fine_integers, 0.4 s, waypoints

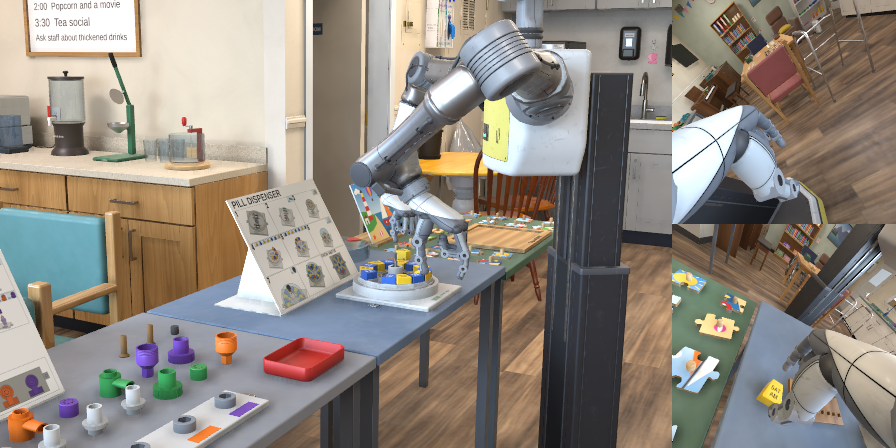R 238 -531 57, 0 0 -100, -63 78 0, 36, tips 13 15 134, 16 86 135, 7 47 80, -11 43 71. L 326 398 204, -1 0 -100, 87 -50 -1, 35, tips 13 -15 134, 16 -86 135, 7 -47 80, -11 -43 71. Base. Camera 659 1919 600, -8 -98 -20, -100 8 0
23792,-53074,5747,10474,-29593,-60,3572,1272,1479,13384,1626,8624,13533,715,4717,8011,-1088,4336,7121,32582,39773,20380,-27166,-15688,60,3541,1274,-1492,13395,1617,-8624,13507,671,-4681,7970,-1097,-4320,7099,0,0,0

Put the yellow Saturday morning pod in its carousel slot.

23917,-52746,5716,10482,-29591,-73,3596,1307,1505,13387,1626,8575,13534,716,4723,7968,-1092,4396,7067,32563,39764,20391,-27178,-15694,71,3539,1304,-1496,13399,1617,-8640,13508,671,-4761,7915,-1098,-4311,7099,2,-2,4
